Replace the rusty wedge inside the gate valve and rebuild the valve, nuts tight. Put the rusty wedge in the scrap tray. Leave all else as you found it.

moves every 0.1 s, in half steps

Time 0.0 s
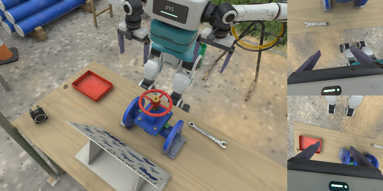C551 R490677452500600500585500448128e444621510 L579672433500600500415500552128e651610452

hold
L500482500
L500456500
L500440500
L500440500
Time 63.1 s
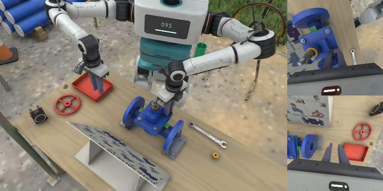C551 R450692408500600500419500558024e404625467 L532703387500600500567500575016e603612397

L500500500500456500500
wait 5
L500502500
hold
hold
L500502500500500500510
L500502500500500500507
hold
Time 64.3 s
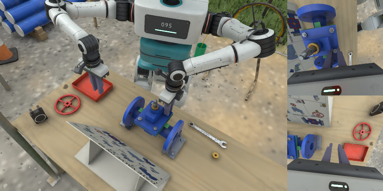C551 R450692408500600500419500558024e404625467 L532703387500600500558500581016e602611397

hold
hold
hold
L502496500500510500500
L504488500500528500500
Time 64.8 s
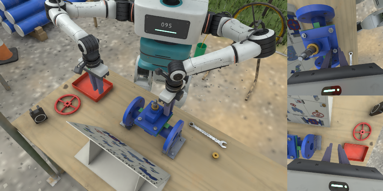C551 R450692408500600500419500558024e404625467 L532703387500600500563500578023e602611397

L504488500500556500500
L502494500500588500500
L500500500500608500500
L500500500500614500500e504514496
L500500500500614500500
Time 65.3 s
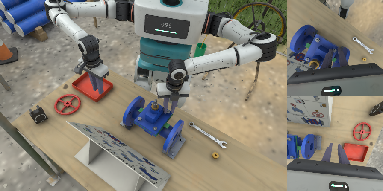C551 R450692408500600500419500558024e404625467 L533702387500600500600500499023e604614396

L500498500500614500500
L500500500500612500500
L500500500500612500500
L500500500500614500500e504510498
L500500500500614500500
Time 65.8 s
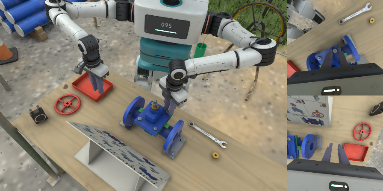C551 R450692408500600500419500558024e404625467 L533701387500600500556500417023e606618395

L500500500500614500500
L500500500500614500500
L500502500500614500500e502510498
L500500500500614500500
L500500500500614500500
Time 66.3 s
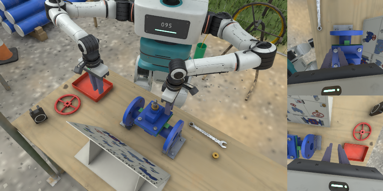C551 R450692408500600500419500558024e404625467 L533701387500600500444500417023e607622394

L500500500500614500500
L500500500500612500500e498510498
L500500500500612498500
L498504500500596500500
L496512500500566500500
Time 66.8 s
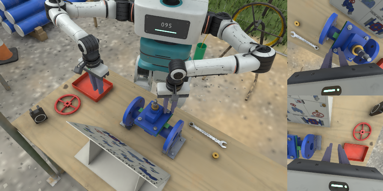C551 R450692408500600500419500558024e404625467 L532702387500600500400500499023e607625394

L498512500500536500500
L498506500500514500500
L500502500500502500477
L500500500
hold
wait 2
